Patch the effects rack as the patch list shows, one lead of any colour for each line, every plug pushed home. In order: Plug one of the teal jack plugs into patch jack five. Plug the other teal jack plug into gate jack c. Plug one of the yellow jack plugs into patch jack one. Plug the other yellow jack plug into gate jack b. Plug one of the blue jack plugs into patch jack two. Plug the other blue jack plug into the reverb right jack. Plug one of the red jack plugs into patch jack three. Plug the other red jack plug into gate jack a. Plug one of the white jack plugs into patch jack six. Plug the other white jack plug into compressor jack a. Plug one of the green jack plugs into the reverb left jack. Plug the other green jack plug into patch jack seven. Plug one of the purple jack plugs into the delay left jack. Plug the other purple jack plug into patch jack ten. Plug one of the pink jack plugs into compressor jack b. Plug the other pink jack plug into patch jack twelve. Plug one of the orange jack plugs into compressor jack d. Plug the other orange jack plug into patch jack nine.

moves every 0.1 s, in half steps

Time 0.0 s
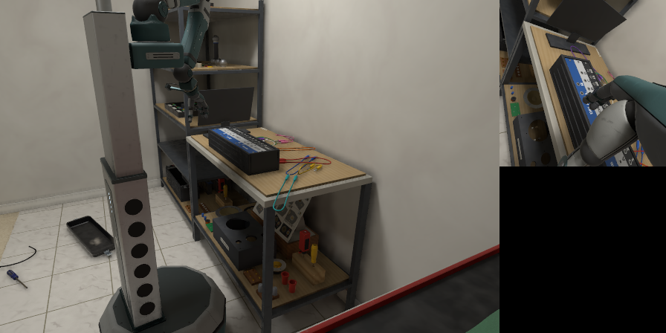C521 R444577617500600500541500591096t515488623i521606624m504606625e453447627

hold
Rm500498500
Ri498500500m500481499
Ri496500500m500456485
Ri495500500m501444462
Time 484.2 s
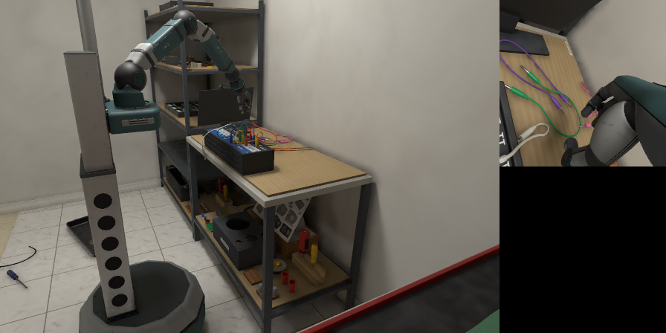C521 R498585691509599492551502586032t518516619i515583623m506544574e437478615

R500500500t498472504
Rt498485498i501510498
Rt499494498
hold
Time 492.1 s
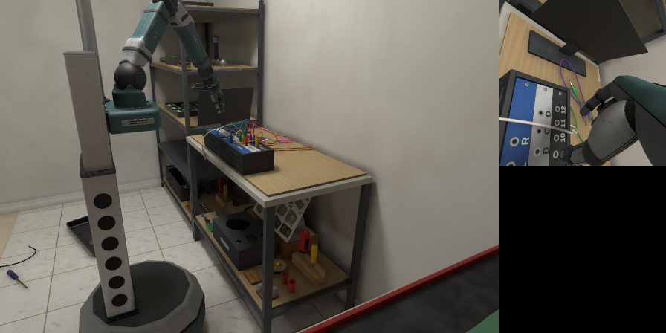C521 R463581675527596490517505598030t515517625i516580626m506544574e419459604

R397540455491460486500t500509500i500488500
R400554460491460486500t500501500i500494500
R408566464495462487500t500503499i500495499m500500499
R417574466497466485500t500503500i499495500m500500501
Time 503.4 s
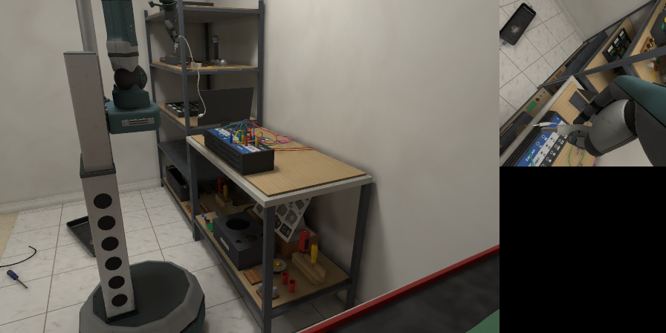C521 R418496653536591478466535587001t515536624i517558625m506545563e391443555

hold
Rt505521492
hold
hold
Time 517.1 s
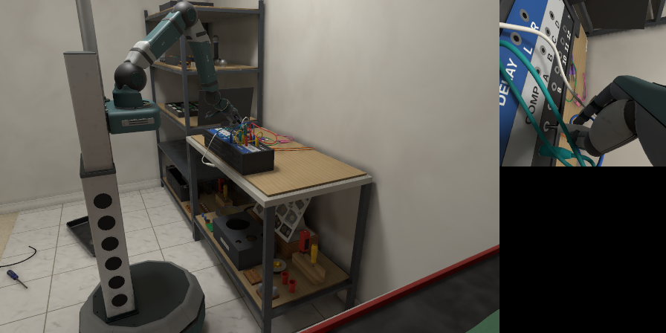C521 R494597652560580494517494598001t515535624i518557625m506545563e439471605

hold
R500502498t504534484i505468482m500500501
R500504498t506542476i507460474
R502508498t506542475i508460473
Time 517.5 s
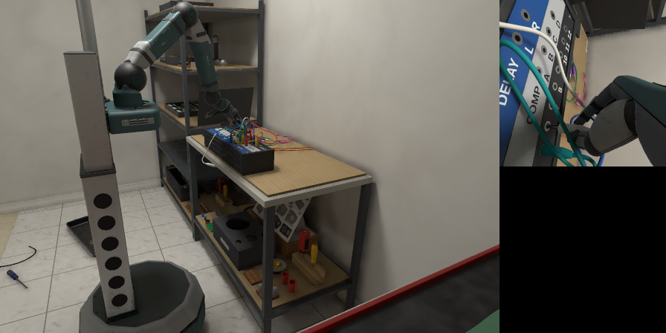C521 R494597652560580494517494598000t515536624i517557625m506545563e439471605

R502510498t506543475
R502512498i509459473m500500499
R500514498
R503518497
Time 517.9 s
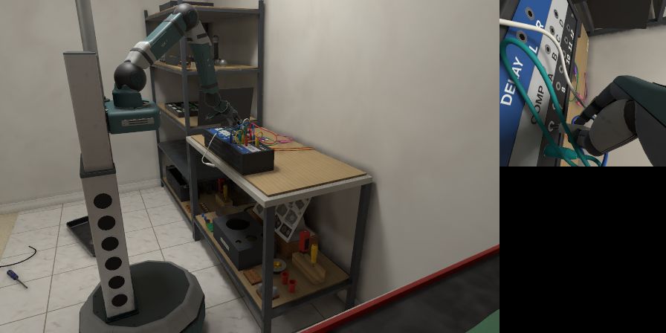C521 R494599652560580494517494598000t514536624i516558625m506545563e440473606

R505520497
R505520497
R505522497
hold
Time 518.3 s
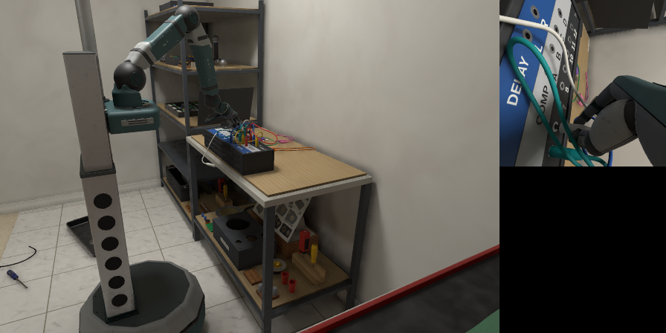C521 R494601652560580494517494598000t514537623i516558625m506545563e441475607

hold
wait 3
R502506498t507541477i509459474
R500500498t507539479i509460476
R502498498t505530486i506469484m500500502
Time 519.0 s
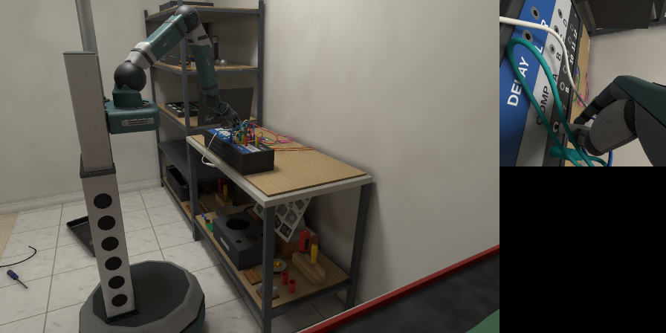C521 R494601652560580494517494598000t514537624i516558625m506545563e441474607

Rt502511496i502488495m500499507
Rt501496500i500502499m500500507
Rt500494501i499504500m500499509
Rt500494501i499504500
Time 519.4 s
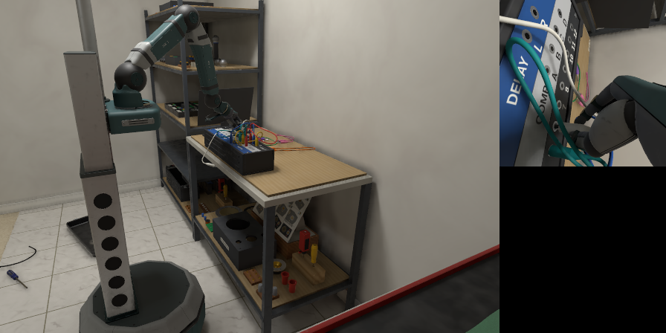C521 R494601651560580494517494598004t515534624i516561625m507544570e441474607

R500498498t500495501
R500484500m500500502
R500470500t500498500i500499500
R498462500500498498500i500499500
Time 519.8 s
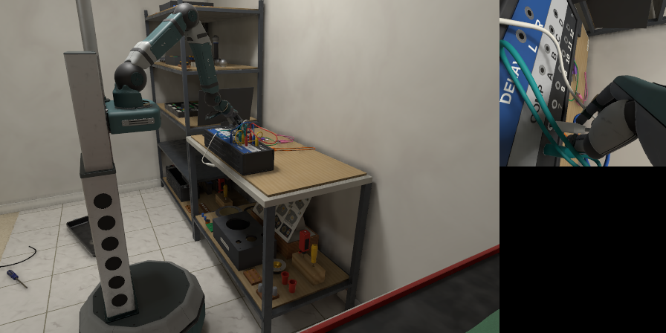C521 R494598651560580494517494598009t515530625i515563625m507543574e439472605

R496464499499496496500
R496476499
Rt499500500
Rt500501500
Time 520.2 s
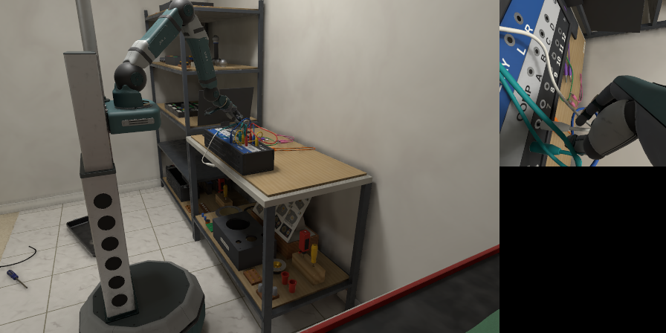C521 R493592651562579495516495599009t515529625i515563625m507543574e437468603

Rt500505500i501496500
Rt500505500
Rt500505500i501496500
Rt500505500i500496500
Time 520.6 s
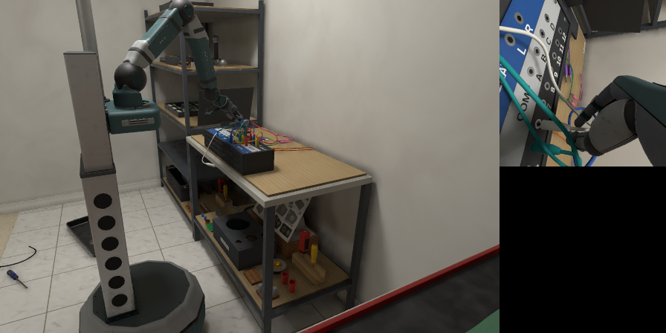C521 R493592651561579495516495599002t515534624i516559625m507543574e437468603

Rt500505500i500496500
Rt500505500i500496500
Rt500505500i501495500
Rt500505500i501494500
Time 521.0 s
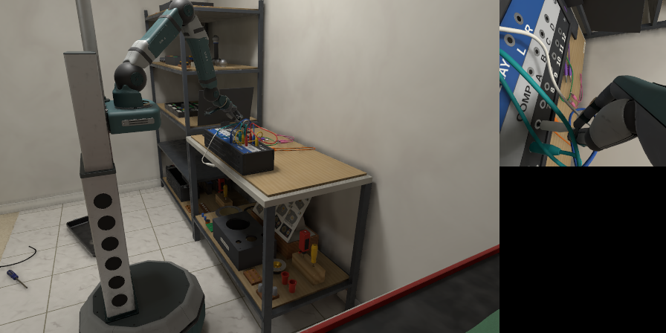C521 R493592651562579495515495599000t516539625i516557626m507543574e436468603

Rt500507499
Rt500508499i500498499
Rt500507499i500497499
Rt501516494i503482494m500500498
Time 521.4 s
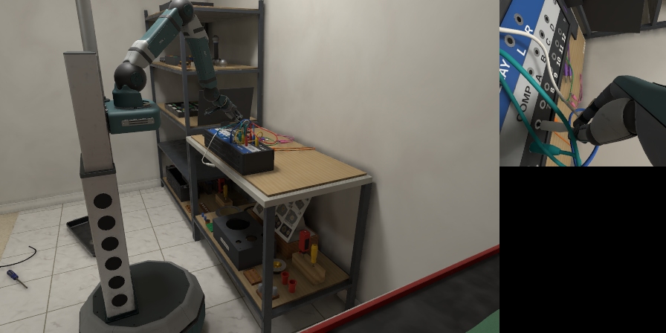C521 R493592651561579495515495599000t515541626i516558627m507543574e436468603

Rt503527486i506467485m500500497
Rt504537479i508458477m500500497
R502504498m500500497
R502508498t504539479m500500497
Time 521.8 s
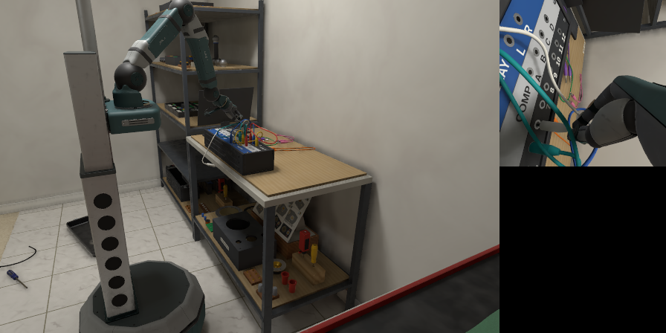C521 R493592652562579495515494599000t516539626i516554626m507543571e436468603

R503514497m500500497
R505520497m500500497
R505522497m500500497
R505524497m500500497
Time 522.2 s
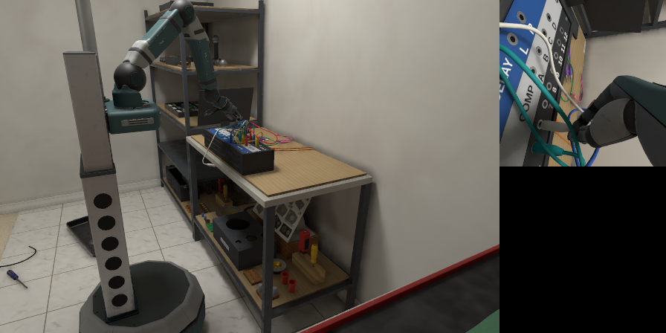C521 R493594651562578495515494599000t516539625i516554626m507544567e438469604

R505526495m500500497
R507530495m500500497
R507530495m500501498
R505532495m500501498
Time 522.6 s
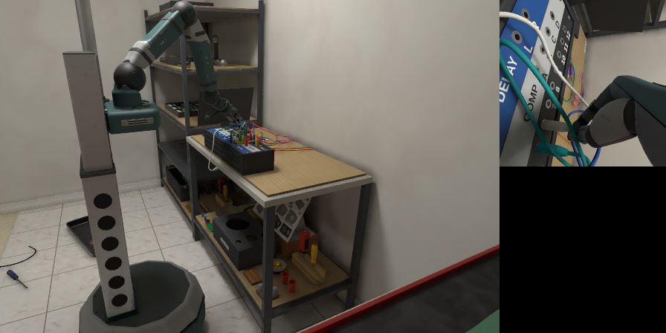C521 R494596651562578495516494599000t515539625i516554626m507544564e439471605

R505536497m500501499
R505532497497502503500i508462478
R505532495t504534483i507466482
Rt503530487i506471486m500500501
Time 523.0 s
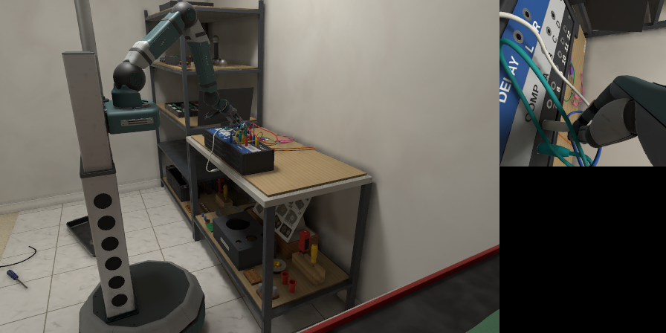C521 R494596651563578496516493599000t515539625i516554626m507545563e439472605

Rt502525490i505475490m500500502
Rt501520493i503480493
Rt501514495i503485495m500499503
Rt500511497i501489497m500499504
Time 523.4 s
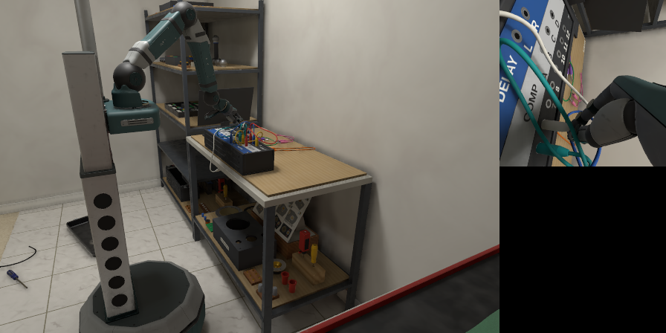C521 R494596651563578496516493598000t514542625i521555627m507544565e439472605

R503532497m500499504
R505516497495500503500m500500503
R506504499t505507498i501489497m500500502
R506502499t505502499i501494498m500500502
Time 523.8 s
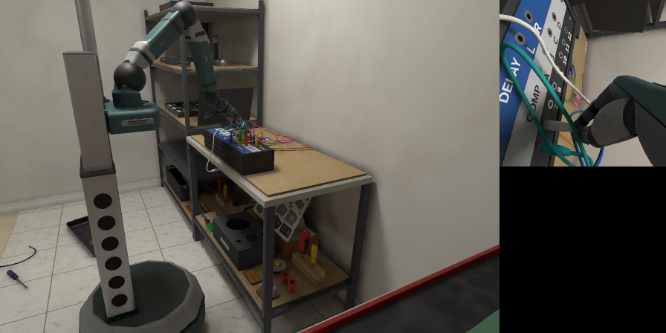C521 R493596651562578495516494599000t510542624i516555626m507544569e438471605

Rt505494500i500502499m500500504
Rt505489500i499509499m500500504
Rt505489501i499508499
R504504499500500500500t502491500i499509499
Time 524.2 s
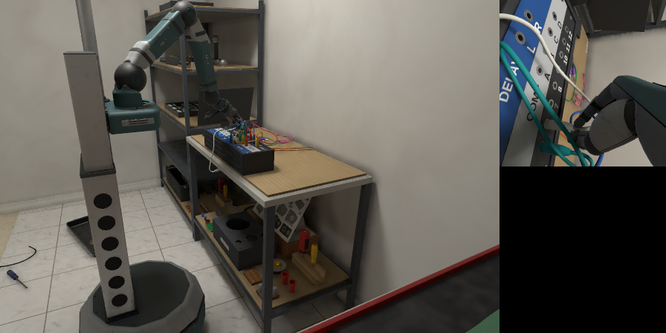C521 R494596651562579494516495599003t515534624i516560625m507544573e439471605

Rt501494500i499506500
Rt500496500i500501500
hold
Rt499499500
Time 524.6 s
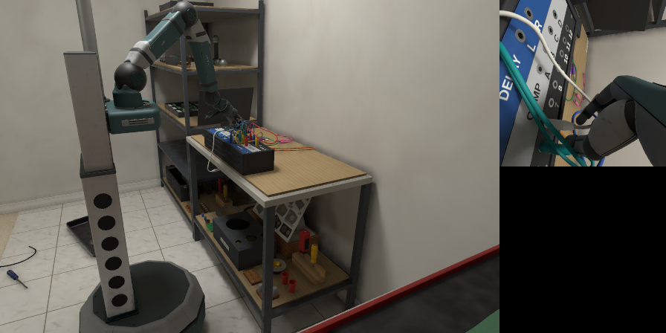C521 R494597651562579494516495599010t516529624i516564625m507544574e439471605

Rt499500500i500499500
Rt499501500
hold
Rt499501500
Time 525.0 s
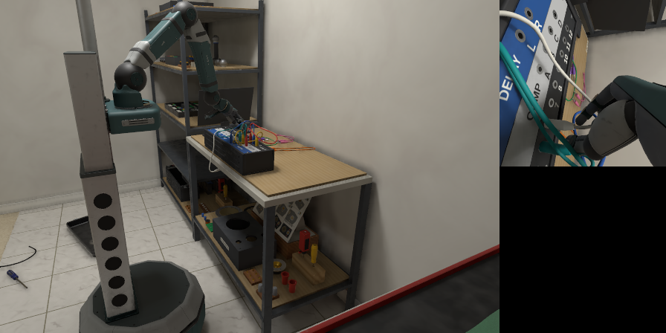C521 R494597651562579494516495599009t515529624i516563625m507544574e439471605

Rt499501500
R500500502t499501500
hold
hold
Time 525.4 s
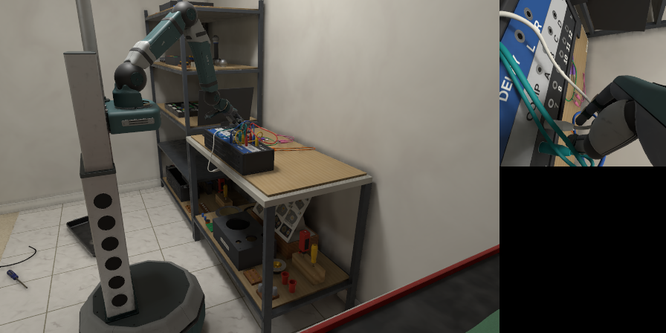C521 R494597651562579494516495599008t515531624i516563625m507544574e439471605

hold
hold
hold
hold
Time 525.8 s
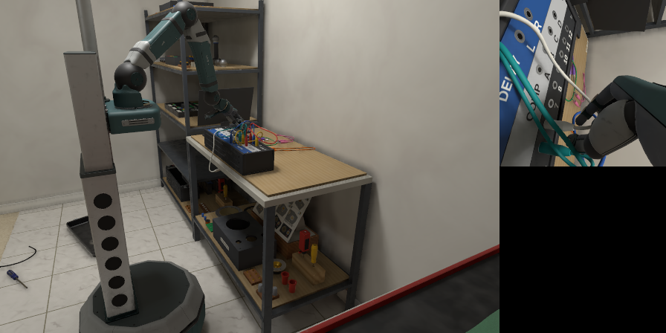C521 R494597651562579494516495599008t515531624i516563625m507544574e439471605

hold
Rt501500500
hold
hold
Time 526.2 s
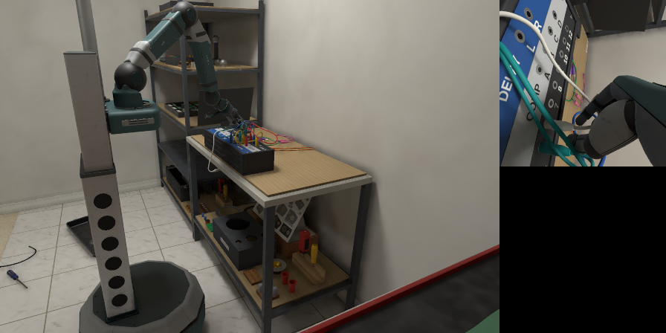C521 R494597651562579494516495599007t515531624i516563625m507544574e439471605

Rt500500501
hold
hold
hold
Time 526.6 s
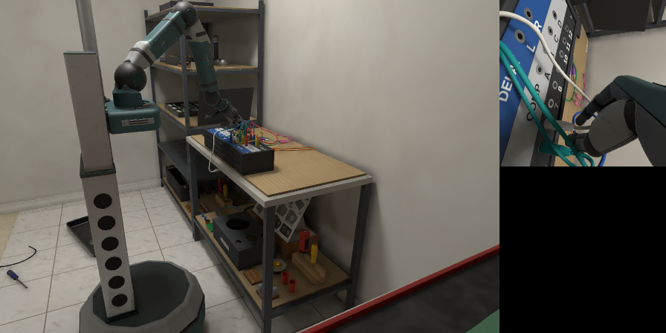C521 R494597651562579494516495599007t515531625i516563625m507544574e439471605

hold
hold
R492476500t499496499i499503500
R485452501500498500500t499495499
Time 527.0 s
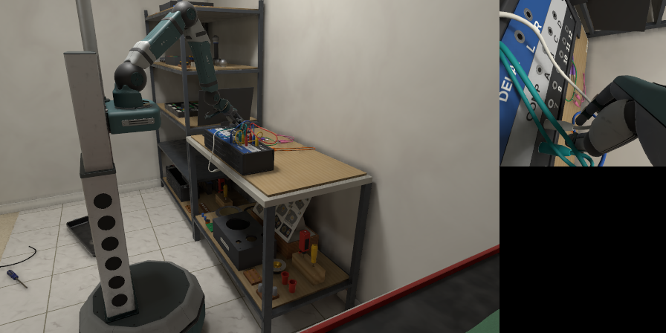C521 R493595651561579494515495599008t515531625i516563625m507544574e438470604

R481436502
R480434500500496500500t500496499
R472430498500496502500t500499500
R459430491498496502500t500501500
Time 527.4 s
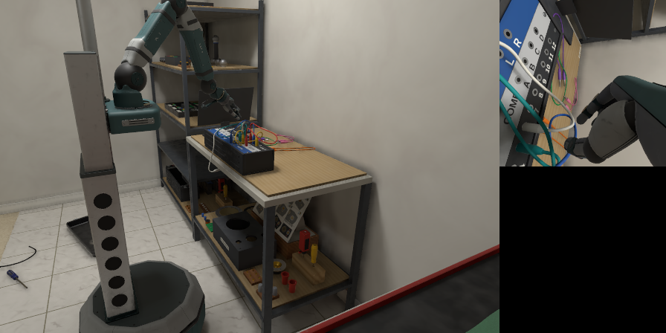C521 R489582651561579496513495599014t515526624i515566625m507544574e429460597

R441440479497494503500
R427452470495492505500
R416466462490492510500
R414476455482492517500
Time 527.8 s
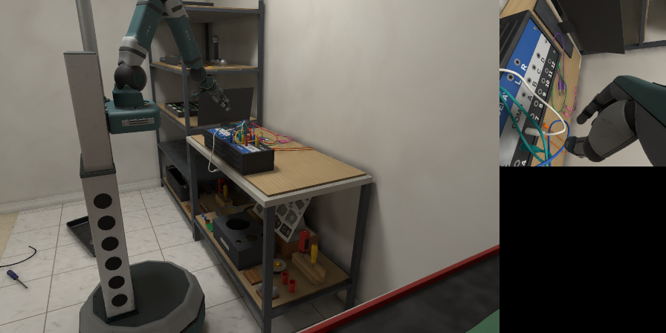C521 R475571646559581496508499600012t515527624i515566625m507544574e415450587

R416492451475492523500
R423506451467492528500
R427516452462494533500
R430518452462494533500
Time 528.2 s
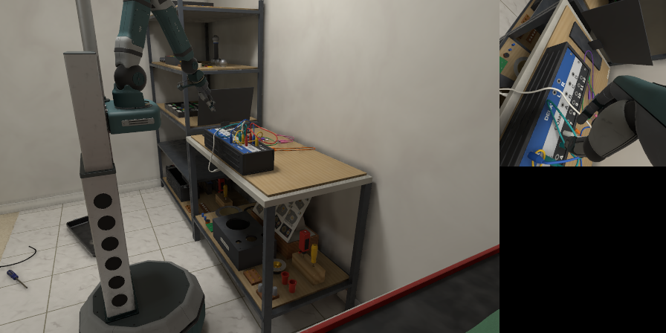C521 R458572635544588481501521598012t515528624i515566625m507544574e406446578

R453512470473496521500
R482506488488498510500
hold
hold
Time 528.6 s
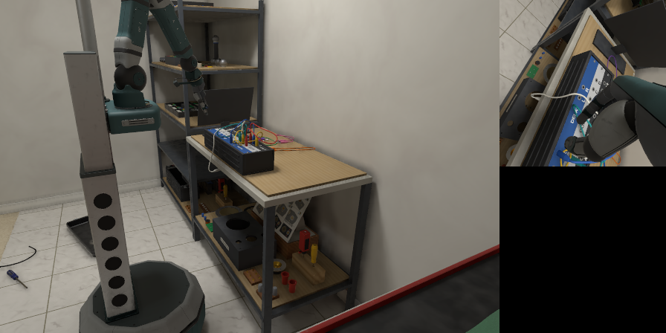C521 R452573630537589472496532595012t515528624i515566625m507544574e405445577

R493528496506528511500
R484554488509556524500t501504499i501496499
R483570484510570529500t500499500i500501500
R483570484511570527500t501505499i501495499m500500499
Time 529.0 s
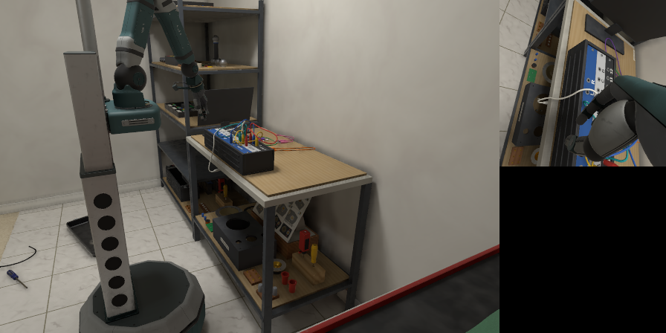C521 R449580629519593468517529594010t515529624i515564625m507544574e410448583

R483572484511570525500t501510498i501491498m500500497
R485572484511572525500t501516495i502485495
R491572486514572521500t499496501i499504501m499500502
R495574487514572519500m499500502
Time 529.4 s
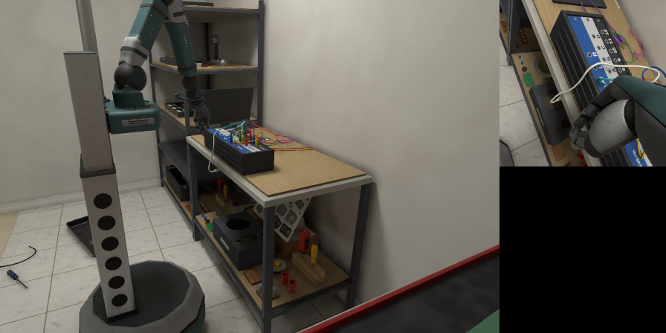C521 R445597626483596476560529574000t516539621i517554622m507544572e421455594

R501574488517572516500
R506576491521572515500m500500501
R511580494524572511500
R517582497527570510500
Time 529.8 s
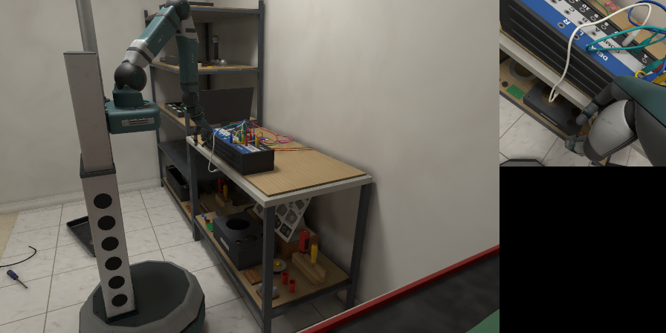C521 R444613625467594503587529540011t515528624i515564625m506544574e434468605

R519582498528570510500
R521584498530570511500
R519586498532568511500
R519588498534568511500
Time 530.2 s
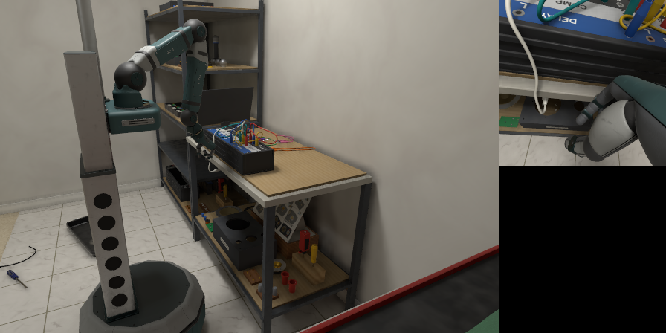C521 R448628627469589534595532505011t515528624i515564625m506544574e448489614

R516588499536566512500
R516586499538564514500
R516578501540562513500
R514570501544562514500
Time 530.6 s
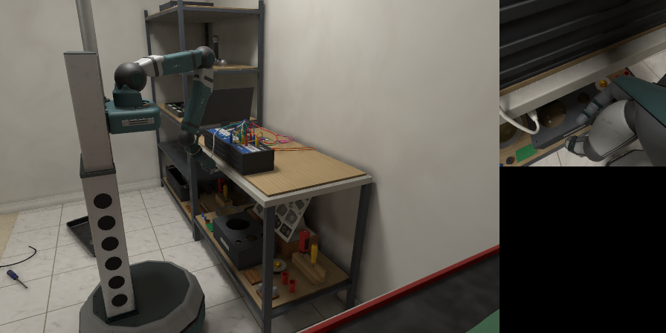C521 R452647629487571570584545469011t515528624i515564625m506544574e455516619

R514558501548558512500
R512544503551554511500
R511532504555550512500
R511522506559548513500
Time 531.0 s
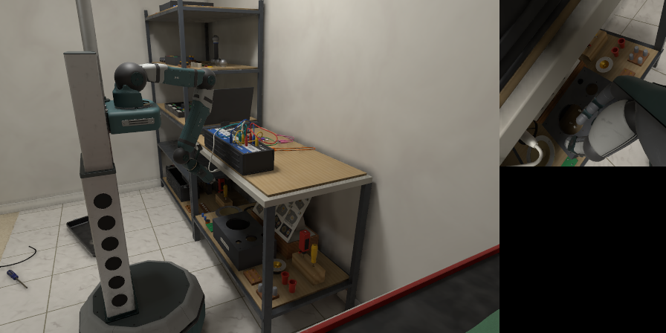C521 R455656631514541590565565460011t515528624i515564625m506544574e454537621

R511518506563544513500
R510518508564540516500
R510518510564534518500
R510514510557528518500
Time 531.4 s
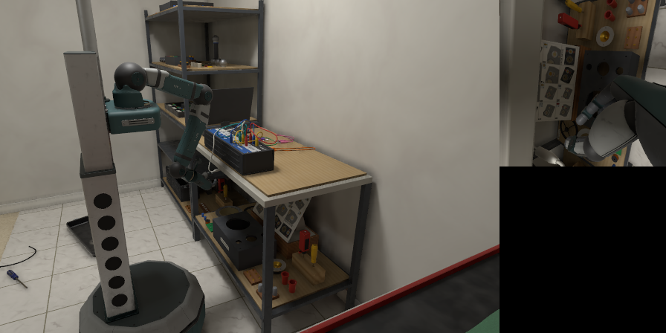C521 R458658633538503592547586478011t515528624i515564625m506544574e449554620

R507508506536518512500
R504504501515506505500
hold
hold
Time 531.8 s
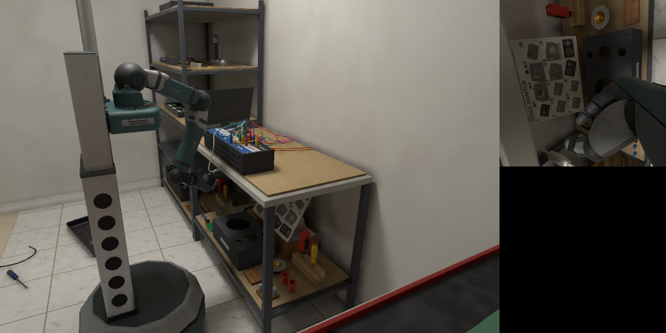C521 R459659633546490588541591490011t515528624i515564625m506544574e447559620

R503490517491496502500
R505480534485490505500
R507476544480488506500
R505480542483488504500
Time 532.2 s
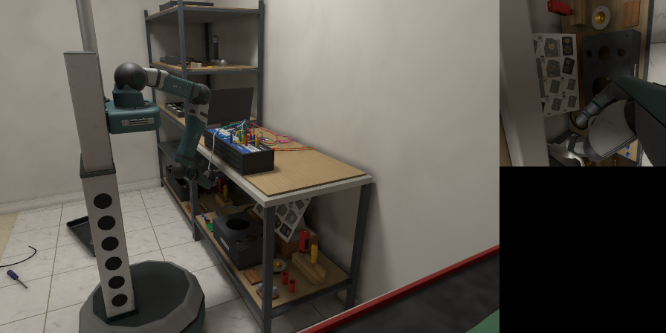C521 R460656638542497591539591485011t515528624i515565625m506544574e447550623

R503486542487490503500
R500492539491490502500
R498498536496492501500
R497502532498494500500
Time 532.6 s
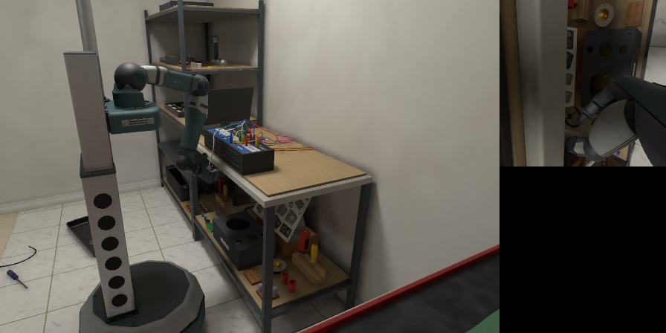C521 R460654647535506594539590480011t515528624i515565625m506544574e446543627

R498502520500496500500
R498500508
hold
hold
R498500502
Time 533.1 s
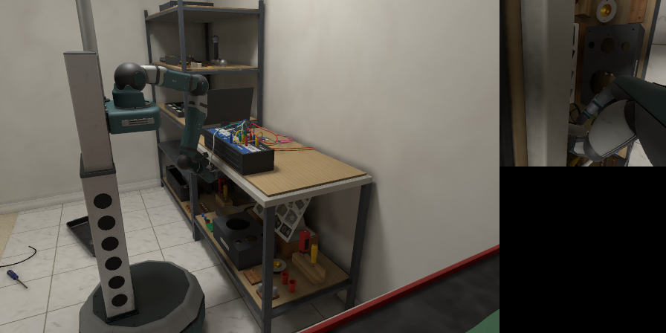C521 R460655649533506594539590481011t515528624i515565625m506544574e444543628

R497502503
hold
hold
hold
Rt500505500i500496500
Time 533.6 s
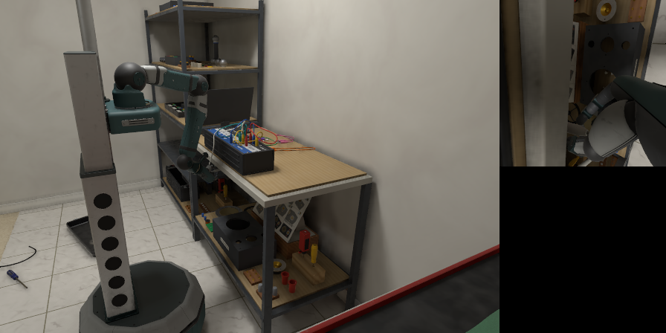C521 R459655650533506594539590481011t515528624i515564625m506544574e444543628

hold
hold
Rt500504500i500496500
Rt500504500i500496500
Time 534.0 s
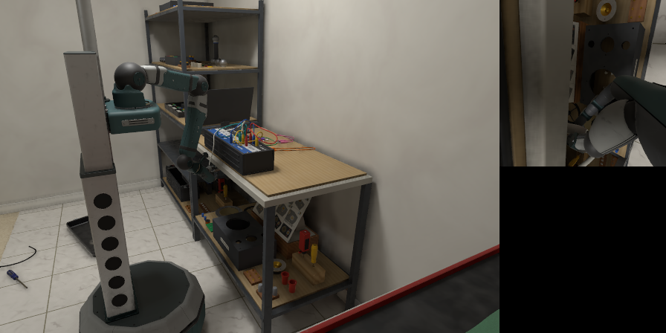C521 R459655650533506594539590481004t515533624i515561625m506544574e444543628

Rt500499500i500499500
Rt501507497i501493497m500500499
Rt502516494i503485494m500500497
Rt503523491i504480491
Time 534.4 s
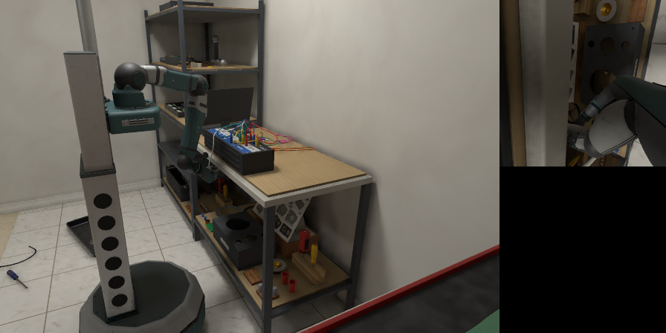C521 R459655650533506594539590481002t515535623i516558625m506544573e444543628

Rm500500497
Rm500500497
Ri501481492m500500497
Rt505520493m500500497
